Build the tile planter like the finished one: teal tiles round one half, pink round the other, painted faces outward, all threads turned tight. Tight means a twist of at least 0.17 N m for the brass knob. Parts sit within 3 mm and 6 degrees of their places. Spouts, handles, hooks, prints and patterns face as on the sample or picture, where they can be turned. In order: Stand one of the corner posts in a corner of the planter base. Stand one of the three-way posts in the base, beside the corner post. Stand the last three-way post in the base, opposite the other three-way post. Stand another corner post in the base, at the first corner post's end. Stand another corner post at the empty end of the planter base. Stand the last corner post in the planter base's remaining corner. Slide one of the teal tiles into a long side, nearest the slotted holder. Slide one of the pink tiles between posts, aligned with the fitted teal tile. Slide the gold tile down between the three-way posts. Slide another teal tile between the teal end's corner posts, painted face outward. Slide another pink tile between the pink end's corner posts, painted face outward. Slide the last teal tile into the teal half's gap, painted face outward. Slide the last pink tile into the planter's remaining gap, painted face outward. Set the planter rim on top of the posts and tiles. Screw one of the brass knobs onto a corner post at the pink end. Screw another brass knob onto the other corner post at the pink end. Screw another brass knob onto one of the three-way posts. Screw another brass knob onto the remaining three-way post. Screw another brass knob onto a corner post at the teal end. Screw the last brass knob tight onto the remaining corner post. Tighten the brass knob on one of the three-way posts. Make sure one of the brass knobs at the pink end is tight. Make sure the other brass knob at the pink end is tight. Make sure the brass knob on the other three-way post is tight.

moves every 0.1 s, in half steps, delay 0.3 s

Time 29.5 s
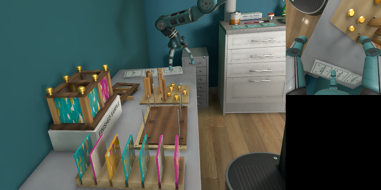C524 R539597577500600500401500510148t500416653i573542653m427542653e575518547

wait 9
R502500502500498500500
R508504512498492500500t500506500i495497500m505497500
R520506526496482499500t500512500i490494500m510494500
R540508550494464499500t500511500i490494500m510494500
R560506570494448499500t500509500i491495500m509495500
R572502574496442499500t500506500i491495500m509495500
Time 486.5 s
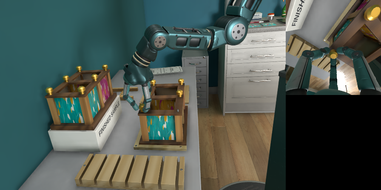C524 R488588433500600500600500492024t500479653i517510653m482510653e569535452

R498498500500618500500t500508497i490494495
R498498500502616500500t500504499i495497498m506497498
R498498502502612500500t500499500i501500500m499500500
R498498502500570498500t500498500m499501500
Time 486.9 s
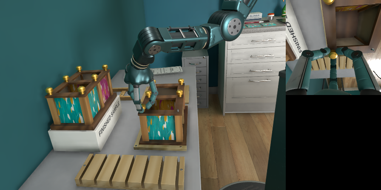C524 R489589433500600499564499423020t500481652i515508651m483510652e562530446

R498498502500486498500t500498500i501501500m498501500
R500500500500418498500t500497500i501501500m498501500
R504500501500390500500m498501500
R504500503500384500500i500500499m498501500
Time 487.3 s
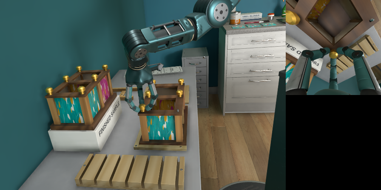C524 R488588433500600500509500400024t500480652i517510652m482510652e550517441

R502500502500382500500i502501499
R500502502500382500500t500503501i498499501m504498500
R500502500500384500500i498499501
R498500502500418502500t500504501
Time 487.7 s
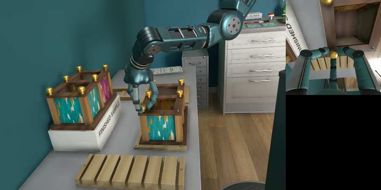C524 R489588433501600500576499435028t500477652i518510652m480512652e561529445

R500498502500504502500t500504498i496498498m505497498
R502500502500578500500t500507496i491495495m510494495
R500500500500612500500t500505497i493496496m508495496
R500500500500618500500t500506498m508495496
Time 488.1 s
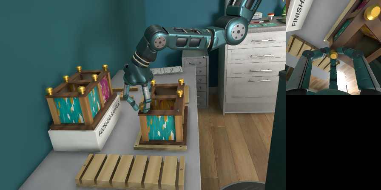C524 R488589433500600500600500495023t500481653i517510653m482510653e569535452

R498498500500618500500t500508497i492495496m511494494
R498498500500616500500t500505498i495497498m507496497
R498498500502612500500t500501500i499499500m501499500
R498498502502598500500t500499500i501500500m499501500
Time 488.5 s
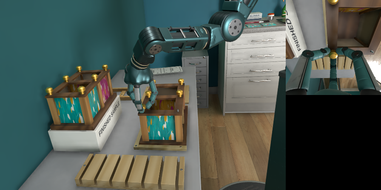C524 R489589433500600499568499427021t500481652i515509651m483510652e563530447

R498498502500560500500t500498500i501501500m498501500
R500500502500524500500t500497499i501501499
R500500500t500496500i501501499m498501500
Rt500498500m498501500
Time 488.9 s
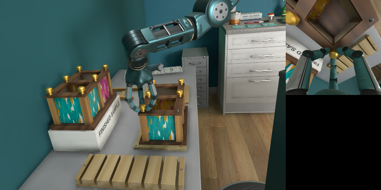C524 R489588433500600500502500400023t500481652i517510652m482510653e550517440

hold
hold
Rt500499500i501501500m499501500
Ri502501501
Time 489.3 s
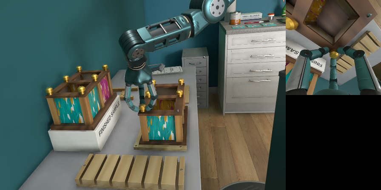C524 R488588433500600500497500400028t500477652i519511651m480511653e547514440

R502502498
Rt500499501
hold
Ri501501500
hold
R500500500498472500500
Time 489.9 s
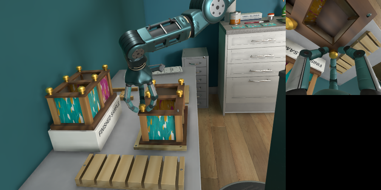C524 R489589433500600500497500400031t500476652i520512652m479512653e547514440

R500500500498430500500
R502500500500398500500
R502498500502386500500
R502498500502384500500
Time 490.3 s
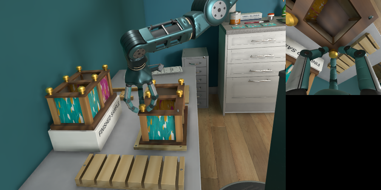C524 R488589433500600499510499401032t500476653i521512652m479512653e549516440

R502500502500384500500
R502502502500382500500t500506500i496498500m505497500
R500500502500382500500
R500500502500434502500i496498500
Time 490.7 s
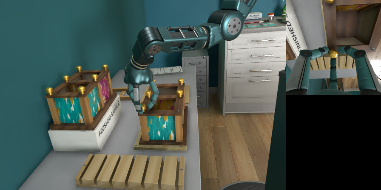C524 R489588433501600500579499438032t500476653i521512652m479512653e562529446

R500500502500522502500t500502499i499500500m501499499
R502500500500590500500t500505498i496498498m505497497
R500500498500614500500t500506497i496497497
R500500500500616500500t500507497i494496497m507496497
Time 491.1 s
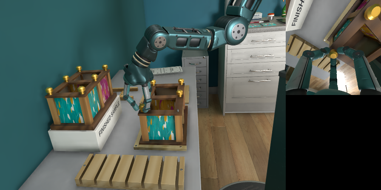C524 R489589433500600500600500493023t500480653i518510652m483510653e569535452

R500498500500618500500t500509496i493496497m508495496
R500498500500616500500t500504498i497498498m504498498
R500498500502612500500t500499500i501500500m499500500
R502498500502576500500i501501500
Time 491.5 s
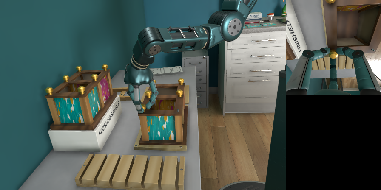C524 R489589433500600499565499424021t500481653i516509651m484509652e563530446

R502498500500494500500t500498500i502501500m498501500
R502500500498422498500t500498500i502501500m498501500
R502500500500390500500t500497500i503502500m497502500
R502498502500384500500i501501500m498501500
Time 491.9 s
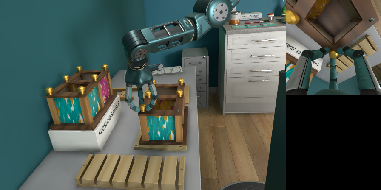C524 R488589433500600500508500400024t500479653i517510651m483510652e550517440

R502500502500382500500t500498500i501501501m498501500
R500500502500382500500t500505500i499499502m502499501
R500502500500382502500i498499501m503498501
R500500502500412502500t500505500i496498501
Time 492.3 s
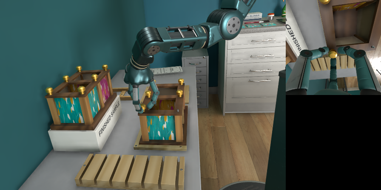C524 R489588433501600500575499434029t500476653i519511651m480511652e561529445

R500500502500494502500t500503499i497498499m502499499
R502500500500572500500t500506497i493496496m507496496
R502500498500610500500t500502499i499499500m502499500
R500500500500618500500t500503499i499499500m501499500
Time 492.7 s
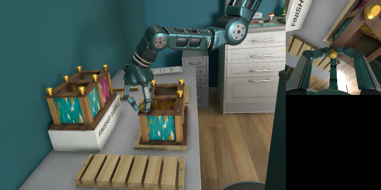C524 R489589433500600500600500496024t500480653i517510653m483510653e569535452

R500500500500618500500t500507497i495497498m505497498
R500500500502618500500t500505498i495497498m504497498
R500498500502612498500t500501500i499499500m501499500
R500498500500594498500t500498500i501501500m499501500
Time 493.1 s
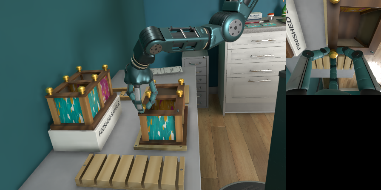C524 R489589433500600499570499428022t500480653i517510653m483510653e564531447

R500498500500522500500t500498500i502501500m498501500
R502500500500442500500t500497500i502501500m498501500
R504500501500396500500t500497500i502501500m497502500
R504498503500384500500t500497500i503502500
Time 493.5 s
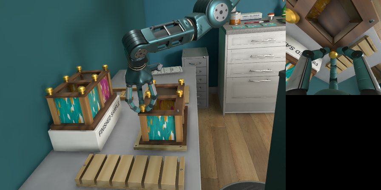C524 R488589433500600499507499400024t500479653i517510653m483510653e550517440

R502500502500382502500m498501500
R500502502500382502500t500503500i497499500m502499500
R498502502500382500500t500506500i496497500m504497500
R498500502500394500500t500506500
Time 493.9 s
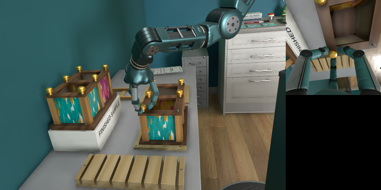C524 R489588433501600500570499429030t500476653i520511653m480512652e560528445

R500498502500468502500t500505498i494497498m506497498
R502500500500554502500t500507496i490494495m509495495
R502500498500604500500t500505497i492496496m508495496
R500500498500616500500t500504498i496498497m505497497
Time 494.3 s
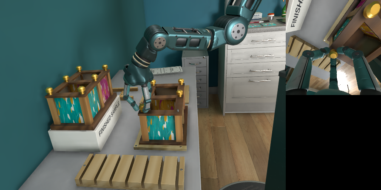C524 R488589433501600500600499497023t500480653i517510653m483510653e568535452

R500498500502618500500t500506497i494496496m507496496
R500498500502618498500i493496497m507496497
R500498500500614498500t500502499i497498499m503498499
R500498500500608500500t500499500i500500501m499500500
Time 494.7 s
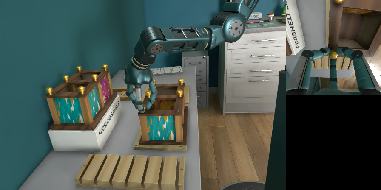C524 R489589433500600499574499433021t500480652i516509652m484509652e564531447

R502496500502578500500t500498500i501501500m499501500
Rt500498500i502501500m498501500
R500498502500508500500t500497500i502501500m498501500
R500500502i502501500m498501500
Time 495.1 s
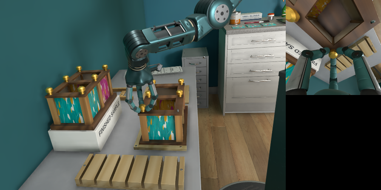C524 R489589433500600499505499400023t500479652i516510652m483510652e551518441

Ri503502500
R500500500500498500500m498501500
R500500498500468500500
R500500498500426500500
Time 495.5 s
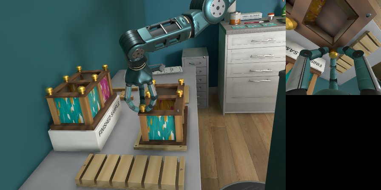C524 R489589433500600500497500400028t500476652i518511652m481511652e547514440

R502502500500396498500
R502500502500386500500
R502498502500382500500
R502500502500382500500
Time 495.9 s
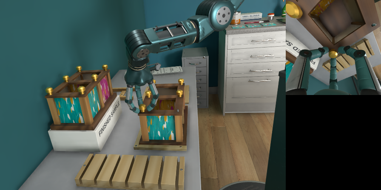C524 R488589433500600500530500405031t500476652i521512652m479512652e552520441

R500500502500384500500t500504500i496498500m504498500
R500500502500384502500
R499500504500440502500
R502500502500530502500t500501500
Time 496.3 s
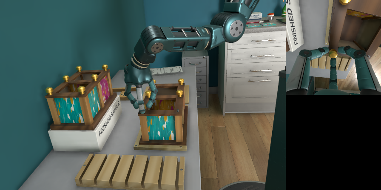C524 R489589433501600500591499458031t500476652i521512652m479512652e565532448

R502500498500594500500t500507497i491495495m509495495
R500500498500614500500t500512495i485492492m515491492
R498500500500618500500t500514494i484491491m517490491
R498498500502618500500t500514493
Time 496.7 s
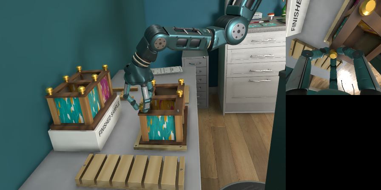C524 R489589433500600499597500474024t500479652i517510652m483510652e568535451

R498498502502614500500t500506497i493496496m508496496
R498498502500610500500t500499500i501500500m499500500
R500498502500570500500t500498500m499501500
R500498502500488498500t500498500i501501500m498501500
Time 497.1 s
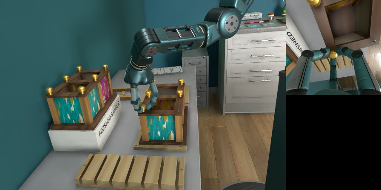C524 R489589433500600500546500411019t500481652i515508651m485509651e559527444

R500500500500420498500t500498500i501501500m498501500
R502500500500388500500
R504500503500382500500i500500499
R502500502500382500500
